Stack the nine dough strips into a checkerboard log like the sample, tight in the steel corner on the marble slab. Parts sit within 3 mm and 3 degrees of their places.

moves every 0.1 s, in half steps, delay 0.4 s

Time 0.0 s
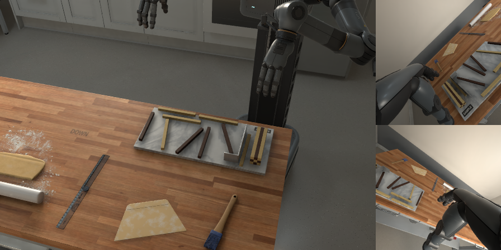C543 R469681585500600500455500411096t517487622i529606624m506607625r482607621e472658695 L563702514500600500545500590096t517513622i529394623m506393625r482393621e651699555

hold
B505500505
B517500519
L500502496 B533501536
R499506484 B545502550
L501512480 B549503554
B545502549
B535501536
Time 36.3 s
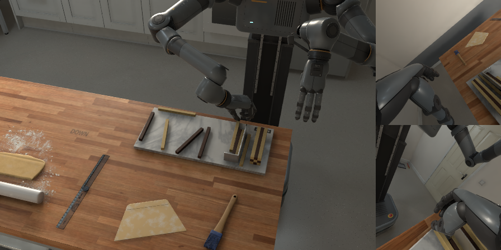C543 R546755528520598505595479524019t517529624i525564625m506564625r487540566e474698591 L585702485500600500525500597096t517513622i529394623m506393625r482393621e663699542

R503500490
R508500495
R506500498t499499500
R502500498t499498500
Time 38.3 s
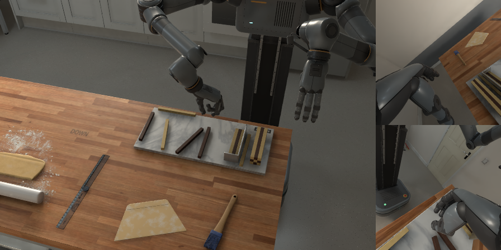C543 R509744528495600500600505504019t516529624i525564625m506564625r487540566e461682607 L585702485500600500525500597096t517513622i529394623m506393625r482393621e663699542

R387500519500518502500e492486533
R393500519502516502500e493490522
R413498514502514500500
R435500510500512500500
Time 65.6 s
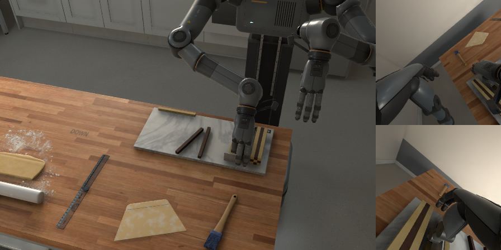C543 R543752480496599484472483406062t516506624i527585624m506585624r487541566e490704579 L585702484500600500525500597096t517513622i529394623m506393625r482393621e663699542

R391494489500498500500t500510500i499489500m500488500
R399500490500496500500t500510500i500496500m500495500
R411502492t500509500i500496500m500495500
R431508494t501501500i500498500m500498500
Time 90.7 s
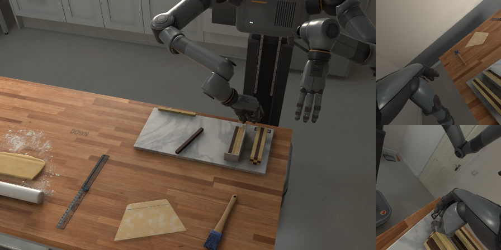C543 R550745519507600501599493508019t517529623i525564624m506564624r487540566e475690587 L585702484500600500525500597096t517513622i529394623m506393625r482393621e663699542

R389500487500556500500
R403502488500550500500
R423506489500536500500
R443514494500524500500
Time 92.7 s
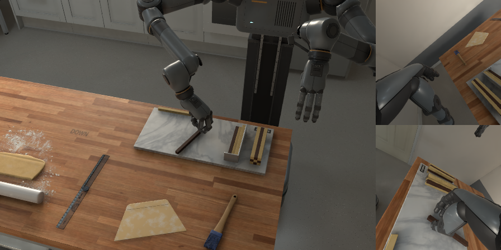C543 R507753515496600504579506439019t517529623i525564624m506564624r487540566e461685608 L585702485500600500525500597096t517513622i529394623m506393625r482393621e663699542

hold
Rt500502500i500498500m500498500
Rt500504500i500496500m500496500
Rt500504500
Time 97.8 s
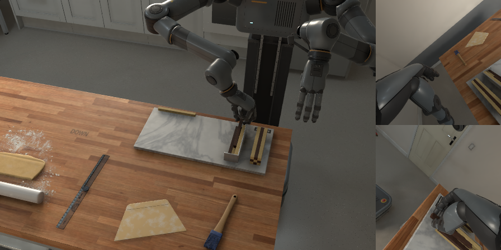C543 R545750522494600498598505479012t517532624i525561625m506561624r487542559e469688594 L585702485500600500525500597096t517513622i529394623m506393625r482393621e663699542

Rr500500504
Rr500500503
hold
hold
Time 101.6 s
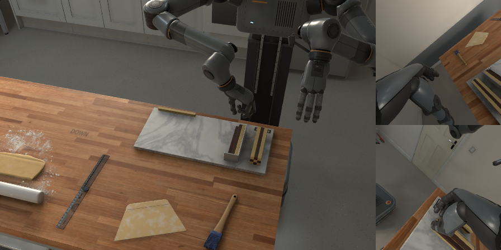C543 R540742523495600501596506472019t517529624i525565625m506564624r487540566e466682598 L586702484500600500525500597096t517513622i529394623m506393625r482393621e663699542

R447498517502566500500
R445500520500566500500
R445498520500566500500
R443498520500566500500
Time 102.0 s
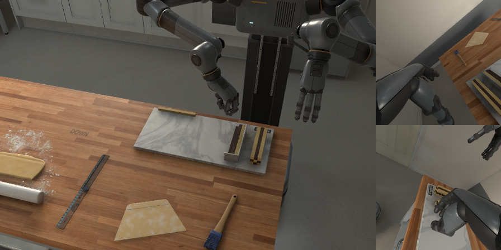C543 R528741528496600504571505429019t517529624i525565625m506564624r487540566e459677613 L585702485500600500525500597096t517513622i529394623m506393625r482393621e663699542

R443500518500566500500
R445502518500566500500
R445506520502564500500
R449510517500552500500
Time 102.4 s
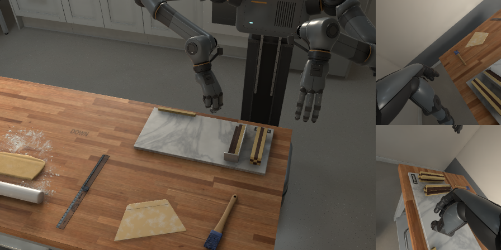C543 R515741532498600505528505404019t517529624i525565625m506564624r487540566e456675625 L585702485500600500525500597096t517513622i529394623m506393625r482393621e663699542

R459512513500536500500
R475512510500520500500
R486510505
R494508502
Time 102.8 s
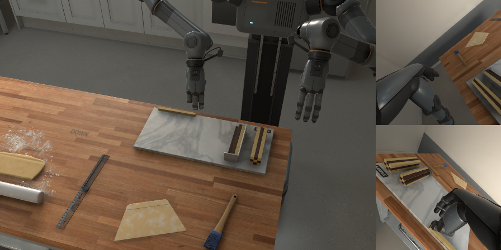C543 R503742536501600505483505402019t517529624i525565625m506564624r487540566e456674632 L585702485500600500525500597096t517513622i529394623m506393625r482393621e663699542

hold
hold
hold
hold
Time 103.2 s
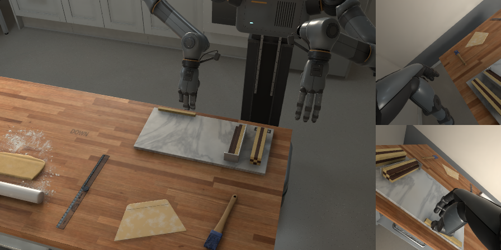C543 R499745537502600505474505404019t517529624i525565625m506564624r487540566e456674633 L585702485500600500525500597096t517513622i529394623m506393625r482393621e663699542

R500510502
R498520502
R498534502
R498544504
R498540502
R500528502
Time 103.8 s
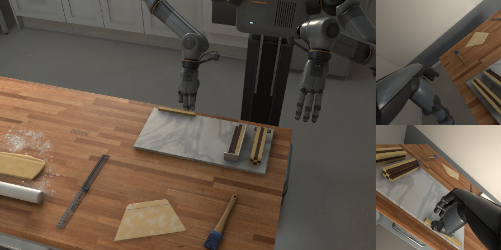C543 R499746538501600505474505404019t517529624i525565625m506564624r487540566e456675633 L585702485500600500525500597096t517513622i529394623m506393625r482393621e663699542

R500518500
R500514500
hold
hold
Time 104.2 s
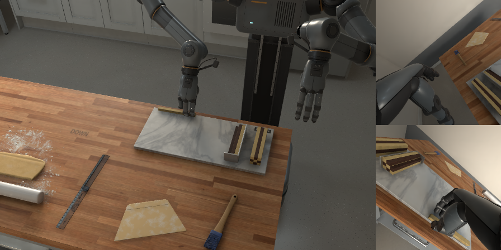C543 R499754538502600505474505404019t517529624i525565625m506564624r487540566e456679633 L585702484500600500525500597096t517513622i529394623m506393625r482393621e663699542

Rt500503500i500498500m500498500
Rt500505500i500496500m500496500
Rt500505500i500496500m500496500
Rt500505500i500495500m500496500
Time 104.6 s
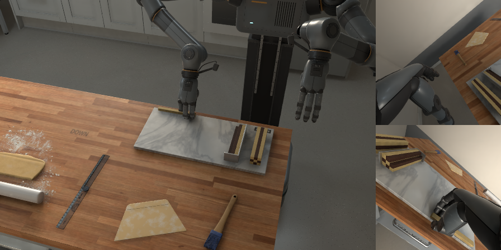C543 R499756538501600504474505404019t517529624i525564624m506564624r487540566e456680632 L585702485500600500525500597096t517513622i529394623m506393625r482393621e663699542

Rt500505500i499495500m500496500
Rt500500499i499494500m500501500
Rt500502499i500498499m500499499
Rt501506498i500497498m500497499r500500499
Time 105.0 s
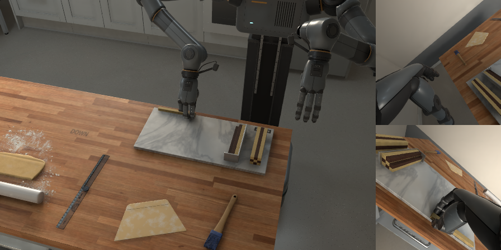C543 R499756538501600504474504404011t517534624i525561625m506560624r487540566e456680632 L585702485500600500525500597096t517513622i529394623m506393625r482393621e663699542

Rt501508498r500500497
Ri500497499
Rr500500497
Ri500496499m500497499r500500497
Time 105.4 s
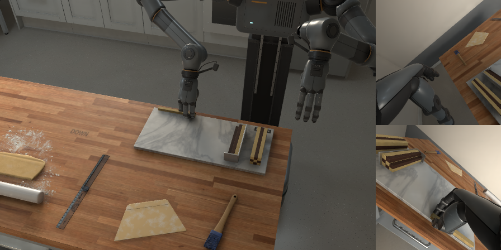C543 R499756538502600504474504404009t517534623i525560625m506559624r487540566e456680632 L585702485500600500525500597096t517513622i529394623m506393625r482393621e663699542

Rt500505499r500500497
R500500502
R500492502r500501498
R500478502502500502500e498480496
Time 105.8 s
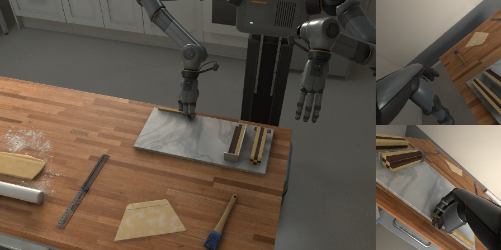C543 R499756538501600504474505404007t517536623i525559625m506559625r487540562e456680632 L585702485500600500525500597096t517513622i529394623m506393625r482393621e663699542

R502452500502498506500
R508436495503492510500
R527442490503470510500
R545460485500448506500
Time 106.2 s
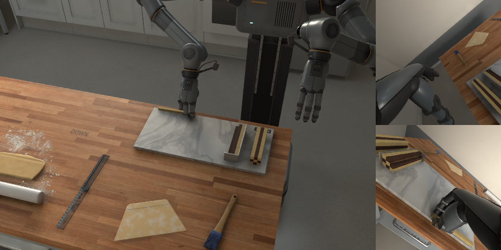C543 R499754538501600505474505404007t516536623i525559624m506559625r487541559e456678632 L585702484500600500525500597096t517513622i529394623m506393625r482393621e663699542

R555478482500438502500
R555490482500436500500
R555496482500436500500
R555496482500436500500
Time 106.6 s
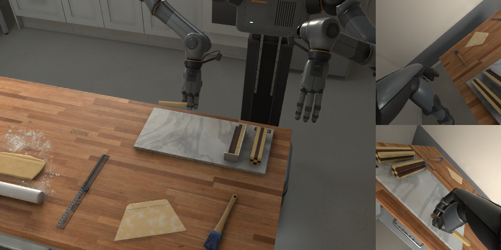C543 R504743536494600506495505400007t516536623i525559624m506559625r487541559e456674630 L585702485500600500525500597096t517513622i529394623m506393625r482393621e663699542

R555496482498434500500
R553496483498436500500
R553496483500436500500
R553498483500436500500e514502441
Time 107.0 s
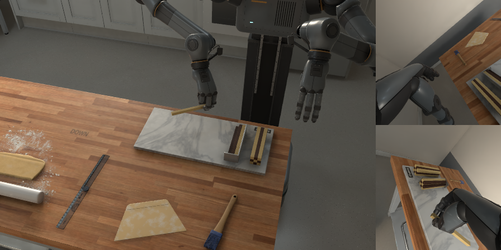C543 R516741532491600503542506409007t516536623i525559624m506559625r487541559e457675624 L585702485500600500525500597096t517513622i529394623m506393625r482393621e663699542

R555500482500436500500
R555504482500440500500
R549508485500450498500
R537512488500466500500
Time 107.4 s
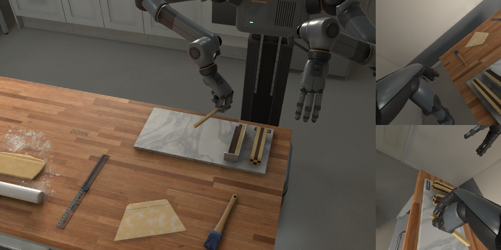C543 R528741528491600498580506440007t516536623i525559624m506559625r487541559e459676613 L585702485500600500525500597096t517513622i529394623m506393625r482393621e663699542

R524510492498482500500t502505499i500498500m500496498
R514510497
hold
R500502500500500500500
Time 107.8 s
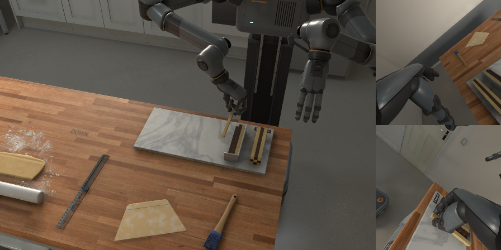C543 R539742525493600495596505473007t516536623i525559624m506559625r487541559e464680600 L585702484500600500525500597096t517513622i529394623m506393625r482393621e663699542

hold
hold
hold
R500504498504496500500
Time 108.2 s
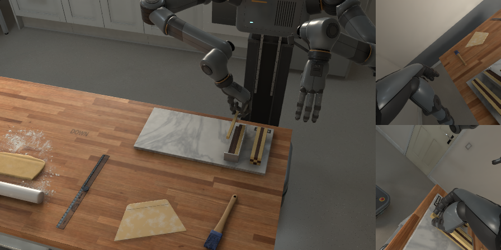C543 R541744524493600494597505476007t518536624i525559625m506558624r487541559e465681599 L585702485500600500525500597096t517513622i529394623m506393625r482393621e663699542

R502508498508490497500
R504516496508490497500t499505499i500497499m500498499
R504524496508492497500
R504522498
R506514500500498500500
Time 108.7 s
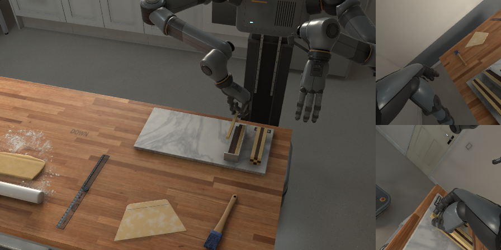C543 R541744524494600496597505478007t518536624i525559625m506558624r487541559e466682597 L585702485500600500525500597096t517513622i529394623m506393625r482393621e663699542

R506508500
R504508500t501504499i500498499
Rt500501500i500499500m500499500
Rt500499500i500501500m500501500
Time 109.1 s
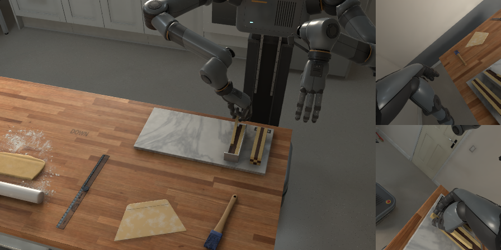C543 R542749523496600501598504483007t517536624i525559625m506558624r487541559e468685595 L585702484500600500525500597096t517513622i529394623m506393625r482393621e663699542

Rt500499500i500501500m500502500
Rt500498500i500502500m500502500
Rt500498500i500502500m500503500
Rt500494500i500505500m500505500r500500501
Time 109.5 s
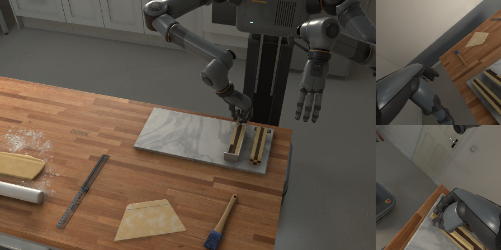C543 R543750523495600500599505483008t517535624i525560625m506558624r487541559e468686594 L585702485500600500525500597096t517513622i529394623m506393625r482393621e663699542

Rt500495499i500503499m500503500r500499504
Rt500497499m500502500r500499505
Rr500499505
hold
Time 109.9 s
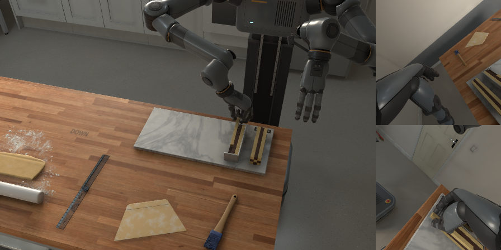C543 R542750523495600500599505483013t517532624i525562625m506562624r487541559e468686594 L585702485500600500525500597096t517513622i529394623m506393625r482393621e663699542

Rr500500502
hold
Rr500500501
hold
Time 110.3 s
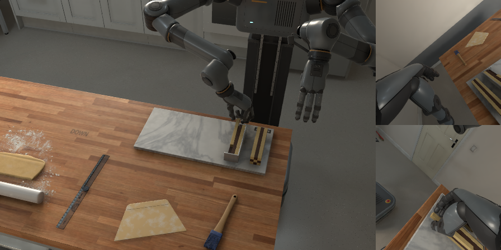C543 R542750523495600500599505483019t517529623i525565624m506564624r487540565e468686594 L585702485500600500525500597096t517513622i529394623m506393625r482393621e663699542

R500500502
R500500506500496494500
R501500512499492488500
R502500524499484478500
R502500534498478468500
R504500534500476464500
R506500528500478468500e499528514
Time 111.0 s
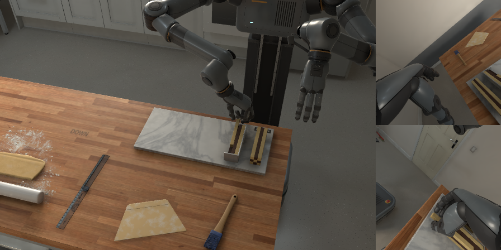C543 R543750524498600500599502485019t517529623i525565624m506564624r487540567e468687596 L585702484500600500525500597096t517513622i529394623m506393625r482393621e663699542

R513500513502482474500e506524500
R518500499503488482500
R516500495501492488500
R510500495501494492500
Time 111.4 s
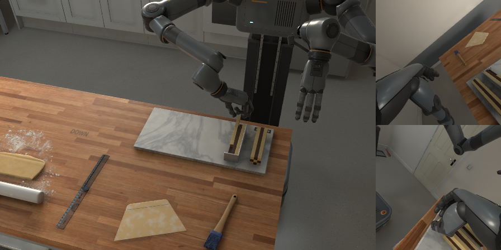C543 R544750531521598500598479501019t517529623i525565624m506564624r487540567e466692601 L585702485500600500525500597096t517513622i529394623m506393625r482393621e663699542

R502500494
R495500484
R492498472
R492500464
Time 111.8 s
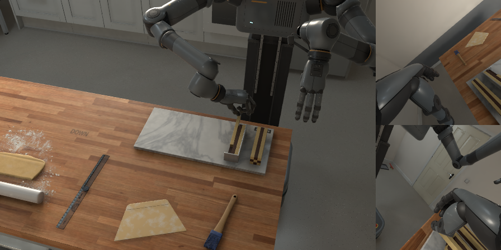C543 R548750531533594503594466509019t517529623i525565624m506564624r487540567e468696599 L585702484500600500525500597096t517513622i529394623m506393625r482393621e663699542

R489500461
R490500463
R492500472
R495500482
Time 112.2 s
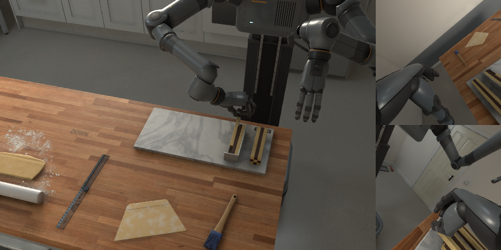C543 R547750527535594504593465510019t517529623i525565624m506564624r487540567e470698596 L585702485500600500525500597096t517513622i529394623m506393625r482393621e663699542

R501498490498500502500
R506498496
R504500498
hold
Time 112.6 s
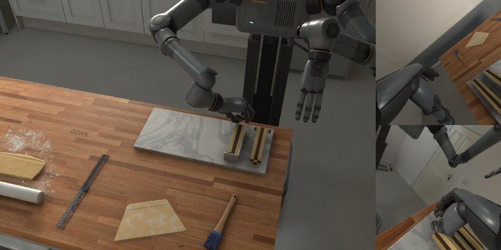C543 R545750520535594504593465510019t517529623i525565624m506564624r487540567e474698592 L585702484500600500525500597096t517513622i529394623m506393625r482393621e663699542

Rt499501501
Rm500500501
Rt498501500
R503494510e492490505
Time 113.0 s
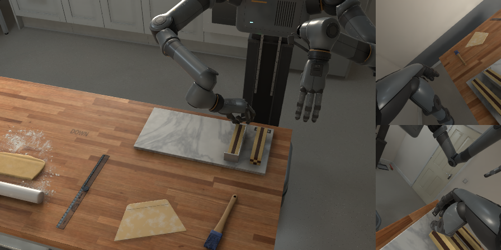C543 R545749519534594504594466510020t518528623i525565624m506564624r487540567e474698591 L585702485500600500525500597096t517513622i529394623m506393625r482393621e663699542

R503486520
R496460526500502500500t500500499
R484438529500508502500t501497500i500502501m500503500
R462432527501526508500t501492500i501508500m500508499
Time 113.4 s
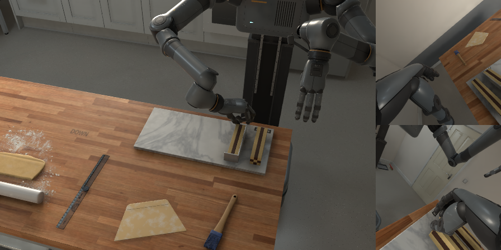C543 R545749519534594504593466510019t517529624i525565624m506565625r487540567e473697592 L585702485500600500525500597096t517513622i529394623m506393625r482393621e663699542

R443438522501544514500t501487500i501513500m500513499e447428576
R433444516503554518500t500483500i502516500m500516500
R433452512505558520500t500482500i502517500m500517500
R433456510507558520500t500482500i502517500m500517500
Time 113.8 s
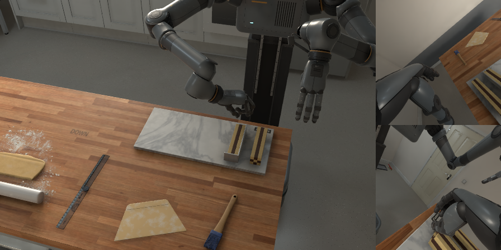C543 R543740524532595502595468505022t516528623i525566625m506566625r487540567e466690600 L585702484500600500525500597096t517513622i529394623m506393625r482393621e663699542

R434456508509556517500t500484500i501515500m500517500
R436456506509554517500t500485499i501513500m500517500
R442462506511550515500t500488498i501509499m500512500
R454472503511540509500i501506499
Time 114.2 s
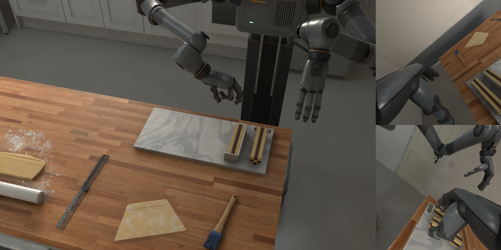C543 R528728527517598494592482465062t517508624i527586625m506586625r487540567e458674617 L585702485500600500525500597096t517513622i529394623m506393625r482393621e663699542

R468480502507528508500i500504499
R480488501504516506500
R490492501502508502500
R494496500502504500500
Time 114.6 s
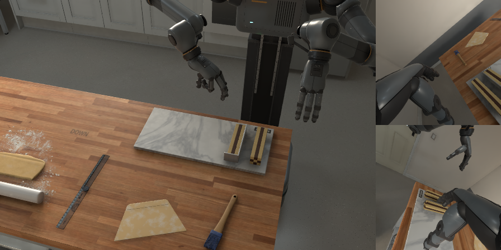C543 R514719529503600497573496432096t517489622i529603624m506606625r487540567e457664627 L585702485500600500525500597096t517513622i529394623m506393625r482393621e663699542

hold
hold
hold
hold
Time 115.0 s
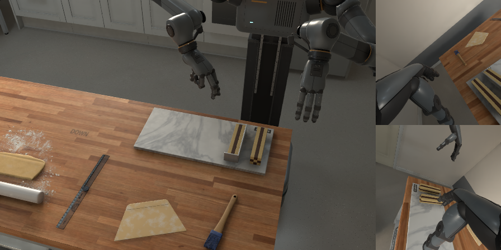C543 R510717529500600500565500424096t517487622i529606623m506606625r487540567e457663628 L585702484500600500525500597096t517513622i529394623m506393625r482393621e663699542

hold
hold
hold
hold
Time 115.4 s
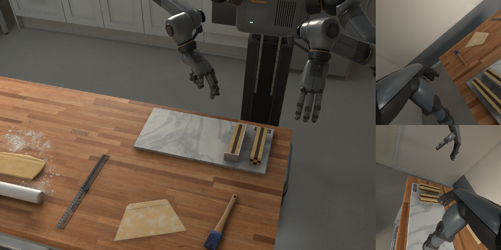C543 R510717529500600500565500424096t517487622i529606623m506606625r487540567e457663628 L585702485500600500525500597096t517513622i529394623m506393625r482393621e663699542

hold
hold
hold
hold
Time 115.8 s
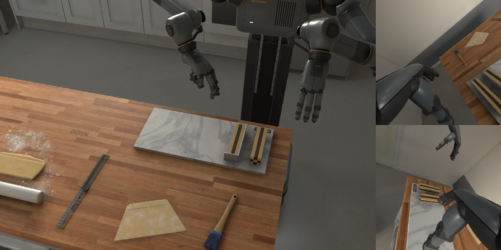C543 R510717529500600500565500424096t517487622i529606623m506606625r487540567e457663628 L585702485500600500525500597096t517513622i529394623m506393625r482393621e663699542

hold
hold
hold
hold
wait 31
done
